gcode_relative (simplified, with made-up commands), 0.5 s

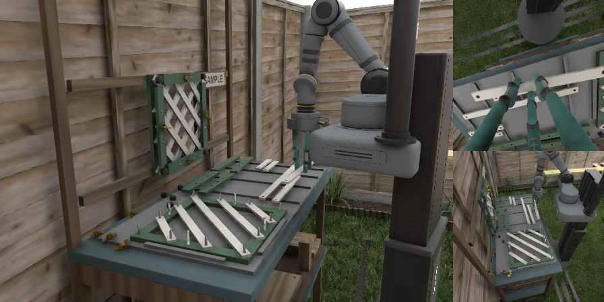R 308 -139 110, 1 0 -100, -61 79 0, 35. Base. Camera -268 1095 476, 58 -78 -22, -80 -60 -1

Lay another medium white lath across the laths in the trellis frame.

G91 G1 X34.5 Y97.7 Z6.9 A0.0 B0.0 C-10.7 S0.2
